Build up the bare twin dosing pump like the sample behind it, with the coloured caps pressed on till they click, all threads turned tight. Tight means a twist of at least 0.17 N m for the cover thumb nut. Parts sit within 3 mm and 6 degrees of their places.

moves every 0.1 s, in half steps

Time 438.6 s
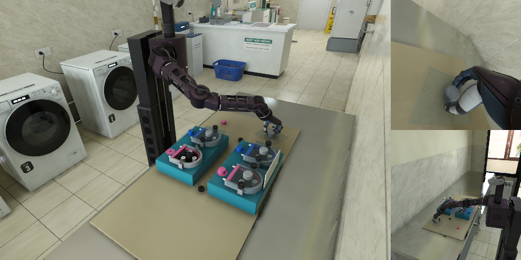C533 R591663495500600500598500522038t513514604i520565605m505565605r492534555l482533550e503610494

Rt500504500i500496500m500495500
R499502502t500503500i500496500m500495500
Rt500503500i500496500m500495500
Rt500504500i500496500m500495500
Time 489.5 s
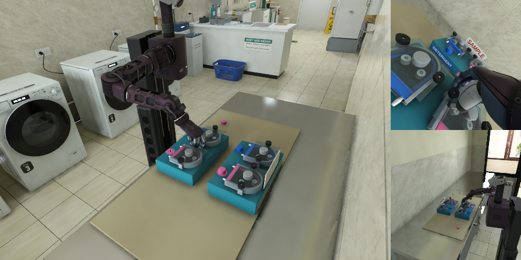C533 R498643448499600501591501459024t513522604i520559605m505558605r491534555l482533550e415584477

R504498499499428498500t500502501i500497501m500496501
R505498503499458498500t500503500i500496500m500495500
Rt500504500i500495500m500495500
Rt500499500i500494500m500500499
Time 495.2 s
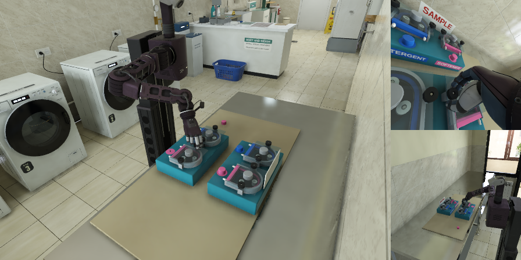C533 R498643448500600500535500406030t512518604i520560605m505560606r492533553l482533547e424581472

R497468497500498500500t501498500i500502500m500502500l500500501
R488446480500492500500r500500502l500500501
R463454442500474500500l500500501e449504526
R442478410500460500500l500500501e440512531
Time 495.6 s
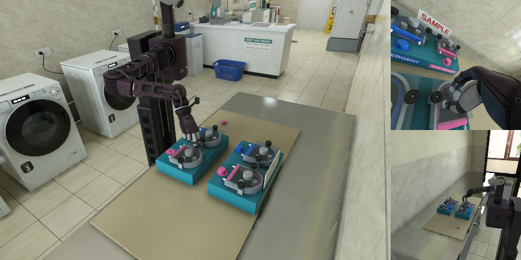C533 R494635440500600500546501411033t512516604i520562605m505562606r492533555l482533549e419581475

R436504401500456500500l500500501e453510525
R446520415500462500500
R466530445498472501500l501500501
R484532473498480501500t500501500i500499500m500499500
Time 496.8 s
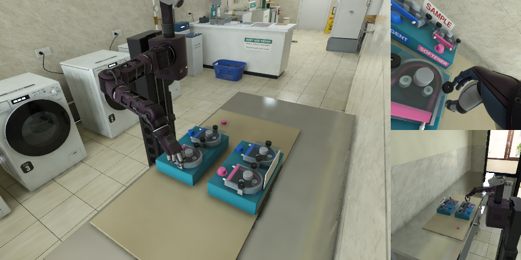C533 R480643421500600501568500426031t513518604i520562605m505561605r492534556l482533550e412582478

R552500502
R554500537498500501500
R525498555
R490496548t506506500
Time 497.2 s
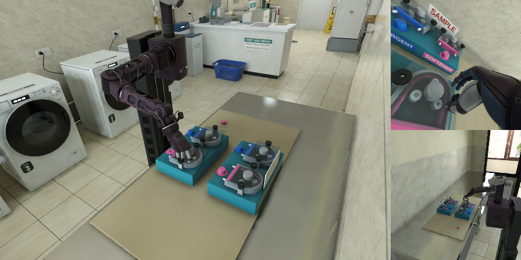C533 R487643426500600500568500426033t511515604i520561605m505561605r492534556l482533550e416581476

R453498502t502503500e463508523
R442500462
R475502447
R514502461
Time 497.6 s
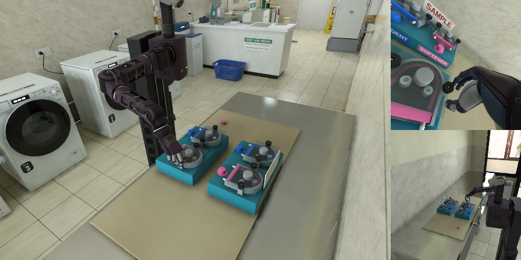C533 R480643421500600500568500426031t513518604i520561606m505561605r492534556l482533550e412582478

R552498502
R553498533
R520496536t502501500
R491496521t509505500
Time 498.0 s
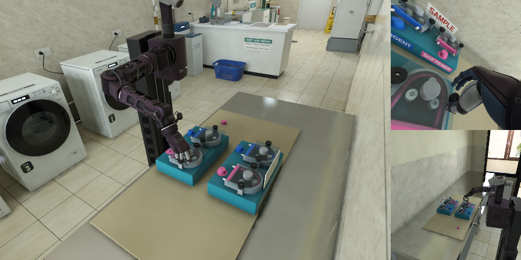C533 R486643425500600500568500426032t511516604i520561605m505561605r492534556l482533550e416582476

R483498507
R490500501t501501500
hold
hold
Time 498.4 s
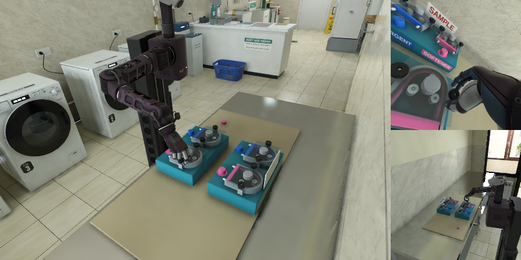C533 R484643425500600500568500426030t513518604i520561605m505561605r492534556l482533550e414582477

hold
R498500501500468500500t500501500i500499500r500500499
R495500497500438500500t500506499i500496499m500497499l500500499
R495498495500420500500t500504500i500495500m500495500l500499500
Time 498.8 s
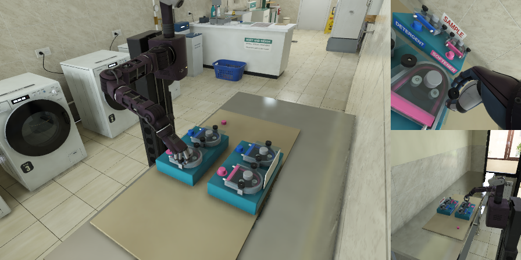C533 R483643424500600501585501447026t513521604i520558605m505559605r492534555l482533549e414581477

R498498499500414500500t499504500i500495500l500500501
R502498501499416498500i500496500m500496500l500500501
R503496503499444498500t500503500i500500499m500495500
R503496505t500503500m500501500
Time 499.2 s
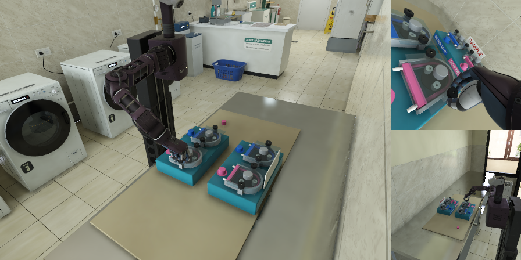C533 R483643424500600500600500490021t513523604i520557605m505555605r492534555l482533550e420582474

Rt500506498i499496499m500498499l500500499
R501498504500506500500t501516495i499490498m500493497r500500498l500500498
R501500504500534500500l501500498
R501498504501562502500t502517495i499491498m500491497r500500497l501500498e467504517
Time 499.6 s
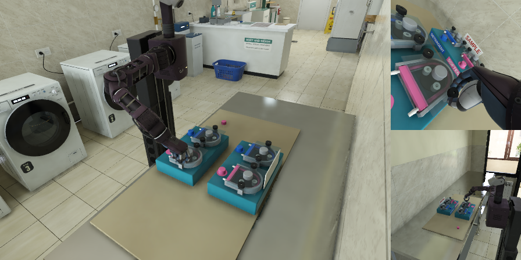C533 R483643424500600501598500482017t512524604i520554605m505555605r492534554l482533549e419582475

R499498502498578501500t502519493m500491496l501500498
R501498502498580501500t505520493i498490497m500489495r500500498
R501498502500580500500t506521492r500500498l500500498
R501498502500582500500t507522491i497488496m499487494r500500498l500500498
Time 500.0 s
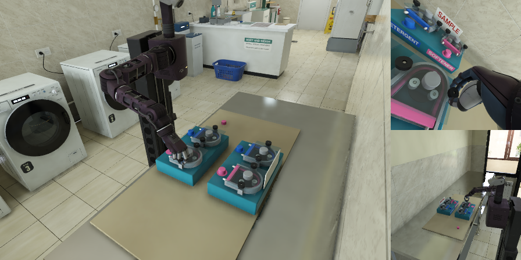C533 R483643424499600501570501429016t509526603i521554605m506555605r492533551l482533546e414581477

R501498502500582500500r500500498
R500496500498574499500t506515495i498492498m499491497
R499496498498548499500t502504499i499498499m500497499r500500501
Rt501498500i500502500m501501500l500500501
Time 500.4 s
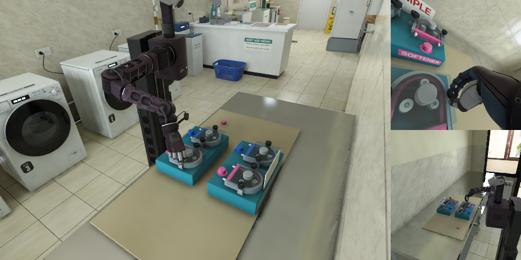C533 R483643424500600500536500407016t508525604i521554605m505554605r492533550l482533545e416581476

Rt501497500i500503500m501505500
Rt501497500i500504500m501506500
Rm500503500
Rt501498500
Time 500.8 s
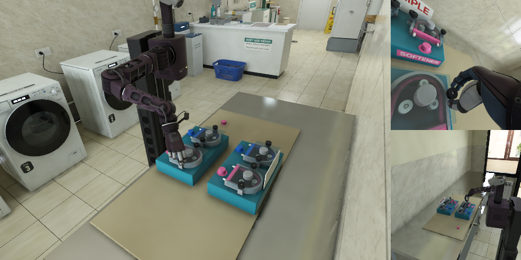C533 R483643424500600500535500406024t509522603i521559605m506559605r492533551l482533546e416581476

Rt502498500r500500502l500500501
Rt503498501m500500501r500501503l500500502
Rl500500503
R501500502500492500500i499501500m500501500r500500502
R501500504500456500500r500500502e488504508
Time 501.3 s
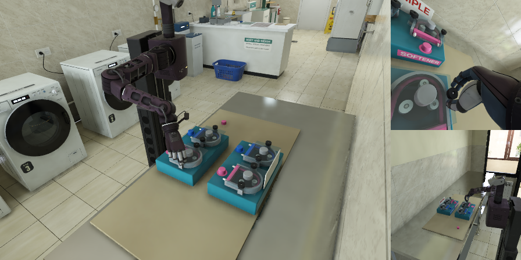C533 R483643424500600500536500407027t512520604i521559605m506559605r492534554l482533549e416581476

R501500504502422501500l500500501
R499500502500410500500
R500498500499414498500
R502498499498416499500t501505500i500496500m500496500
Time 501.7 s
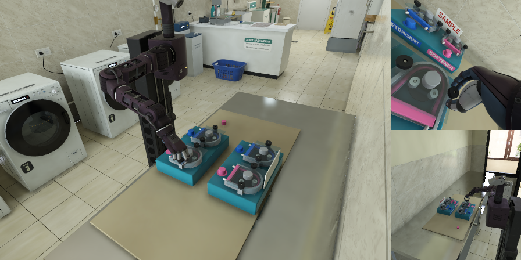C533 R483643424499600501576501435027t512520604i520560605m506560605r492534555l482533550e414581477

R502498501500414500500
R503498503500416500500t501505500i500496500m500496500
R505496503499444498500t500504500i500501500m500496500
Rt500501500m500501500
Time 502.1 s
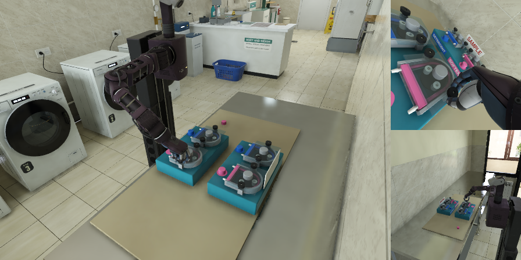C533 R483643424500600500599500488020t513524605i520557605m505555605r492534555l482533550e420582474

R502498506499494498500t500511497i499495499m500497499r500500499
R502498506500504500500t501521492i499489497m499491496r500500497l501500498
R501500504501530502500t502521492i499489497m499490496
R501500504501560502500t502522491i499489497m500490496
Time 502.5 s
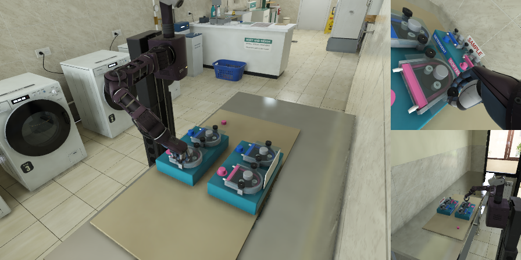C533 R483643424500600501598501483017t512526604i520556605m505554605r492534553l482533548e419581475

R501498504498576501500t502519493i498491498m500492497r500500498l501500498
R501498502498580501500r500500498
R502498501500580500500t507518493m499490496r499500498l500500498
R502498501499580498500t510520492i498491497m499489495r499500498l500500498
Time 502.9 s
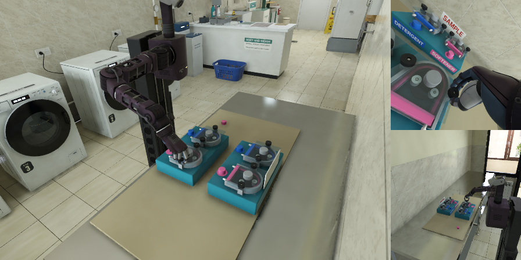C533 R483643424499600501576501435015t506527603i520554605m505555605r492534551l483533546e414579477

R500498500499582498500t512522491i498490497m499487495r500500498e507506496
R500496500499578498500t513525489i498489496m500486494r500501498l500500498
R500496500498552501500t514525489r500501498
Rt515525489i497487495l500501499
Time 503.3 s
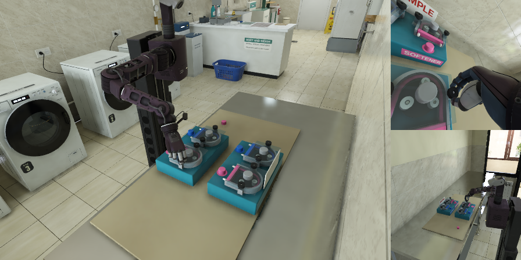C533 R483643424500600500538500407013t505528603i521554605m505553604r492534549l482533544e416580476

R502496501500506500500t516525489r500501499
Ri497486495m499492497
hold
Rt508513496i498493498m500497499
R510496506t499500500i501500500m501500500
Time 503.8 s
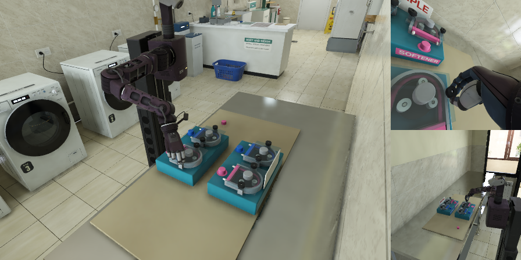C533 R482643424500600500535500406011t508529603i520555605m505550603r492535548l482534544e416580476

Rt500498500i501502500m501502500
Rt501496500i500504500m500504500
R508498506500478500500t503493500i499505500m500506500r500500501l500500501
R506500507502442499500t506492501m500507501r500499504l500500503
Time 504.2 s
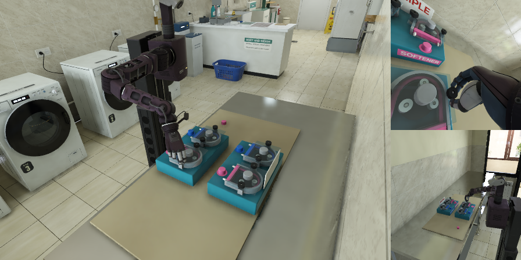C533 R483643424500600500539500408021t507523603i520559605m506555604r492535548l482534544e416580476

R503500503502418499500t506494501i499500500m500507501r500499503l500499502
R500500500500414500500t504498501r500499505l500499504
R500498500498418499500t502501500i500499500m499501500
R500498500498418499500t500506500i500496500m500496500r500500504l500500504
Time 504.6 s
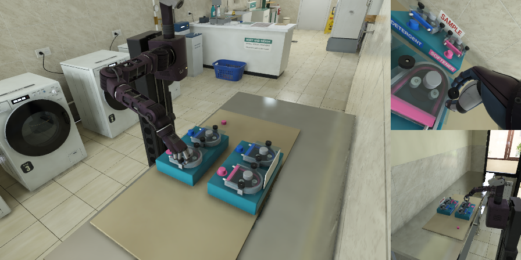C533 R483643424499600501583501444029t513519604i520560605m505561605r492534553l482533548e415579477

R502498501499418498500t500505500
R503498503500422500500t500504500i500496500m500496500
R505498503499448498500t500504500i500501500m500496500
Rt500501500m500496500
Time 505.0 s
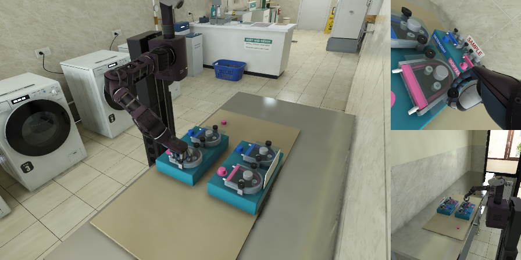C533 R483643424500600500599500486021t513523604i520556605m505557605r492534555l482533550e420581474

Rt500499500i500502500m500496500
R501498504501508502500t500506498i500497499m500498499
R501500502501534502500t501518495i499491498m499493497r500500498l501500498
R499500502501562502500t502522492i499489497m499491496
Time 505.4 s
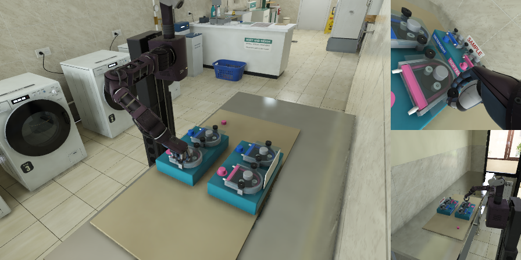C533 R483643424500600501598501482018t513524604i520555604m505555605r492534555l482533550e419581475

R499498504498576501500t501513496i499496499m500494498r500500497
R501498502498578501500t503516495i499494499m500491497l501500498
R502498501499578498500t505517494i498492498m500489496r500500498
R502498501499580498500t508520493i498490497m499487495r500500498l500500498
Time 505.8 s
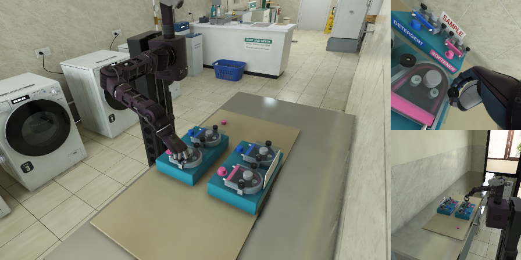C533 R483643424499600500580501440016t509526603i520555605m505555605r492534552l483533548e415578477

R503498503500580500500t509523491i498488496m499487494r500500498l500500498
R502496501500576500500t512525489i498488495m499486493r500500498l500500498
R500496500500552500500t515525489i498489496r500500498l500500498
Rt517525489m499485493r500500498
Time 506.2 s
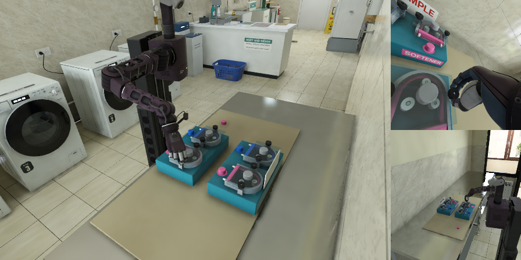C533 R484643424500600501538501407013t504528603i521552604m505554604r492534550l482533545e417578476

R501496502498506501500t518525489l500501498
Rt518525489i496488496m500488495r499501498
R503496503500502500500
Rt519525488i496487495l500501499
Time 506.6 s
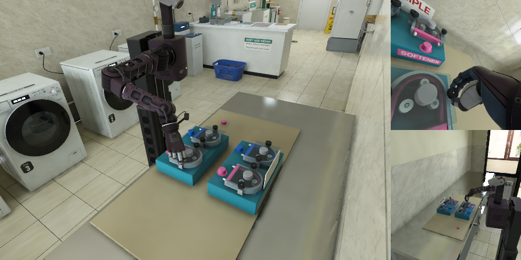C533 R483643424500600500536500407013t505528603i521554605m505553604r492534548l482534543e417578476

hold
Rt511513496i498493498m500494498
Rt499500500i500499500m499500500l500499500
Rt499498500i500502500m500502500
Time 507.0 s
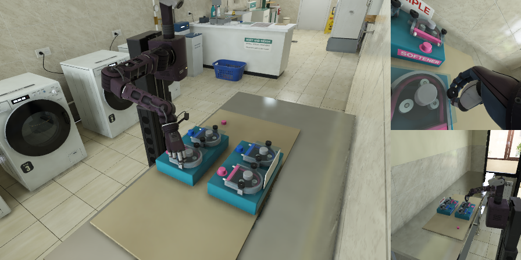C533 R483643424500600500536500407014t505527603i521554605m505554605r491535547l482535543e417578476

Rt500496500i500504500m500504500
Rt504492500i500507500m501506500r500500501l500500501
Rt507492501i499507500m501507500r500500503l501499504
Rt507494501i499502500m500504500r500499503
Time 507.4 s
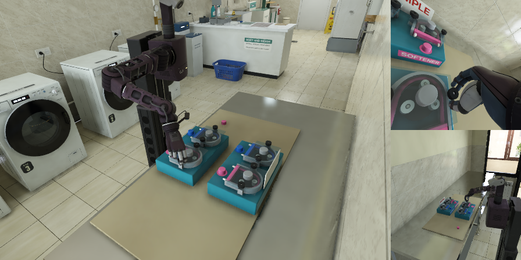C533 R484643424500600500535500406028t507520603i521561605m505560605r491535548l482534544e417578476

Rt505498501m500501500r500499505
Rm500499500l500501503
Rr500500503l500500503
R501484504t501495500i500505500m500505500r500500503l500500503
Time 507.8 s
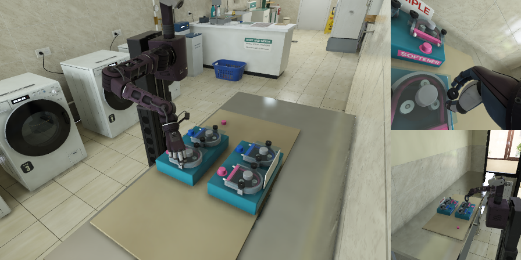C533 R484643424500600500535500406030t512518604i520560605m505561605r491534553l482533548e417578476

R502456506r500500502l500500501
R511434526500484500500l500500501
R529428563500456500500
R545450596500434500500
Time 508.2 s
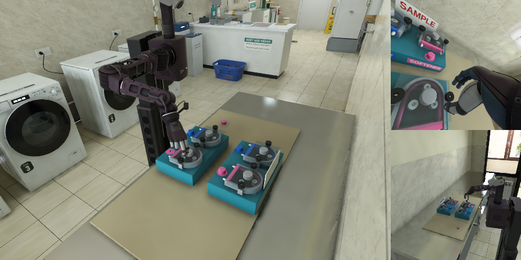C533 R486632430500600500547500412040t513513604i520565605m505566605r492534555l482533550e414576478

R556482613500424500500
R560506623500420500500
R563518626500418500500
R561520626502418499500e521514486
